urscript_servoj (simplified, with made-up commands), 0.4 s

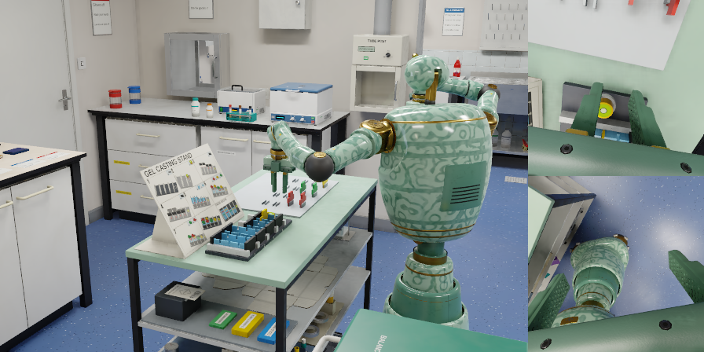R joints 119 51 -90 115 -113 123 -156, 409 -216 237, 0 0 -100, 0 -100 0, 110. L joints 115 122 -98 126 131 -126 1, 215 531 107, 0 0 -100, -73 -68 0, 30. Torso joints 328. Base. Camera -1635 1361 741, 89 -37 -28, -38 -92 0
right: servoj([2.0749, 0.8818, -1.5645, 2.0144, -1.9722, 2.1534, -2.7282])
right: rq_move(0)
left: servoj([2.0026, 2.1341, -1.7051, 2.1945, 2.2945, -2.2076, 0.0259])
left: rq_move(186)
set_torso([0.328])
set_base([0.000, 0.000, 0.0000])

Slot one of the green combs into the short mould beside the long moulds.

right: servoj([2.0762, 0.8826, -1.5638, 2.0146, -1.9712, 2.1542, -2.7288])
left: servoj([1.9768, 1.8476, -1.7648, 2.2616, 2.2573, -2.0558, 0.2914])
set_base([0.000, 0.000, -0.0001])
